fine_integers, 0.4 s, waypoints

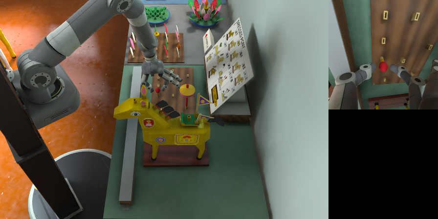R 576 5 61, 3 -22 -97, 82 -55 15, 37, tips 0 -31 176, 30 125 157, 0 29 178, -30 124 157. Base. Camera -23 -949 1266, 35 52 -78, 82 -57 -1
57559,500,6145,25898,13651,-1216,3662,0,-3130,17564,3034,12470,15690,0,2862,17791,-3034,12432,15699,0,0,0

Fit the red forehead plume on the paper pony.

57556,452,5546,25895,13622,-1105,3644,0,-3152,17555,3034,12452,15729,0,2897,17784,-3034,12439,15691,0,-3,0
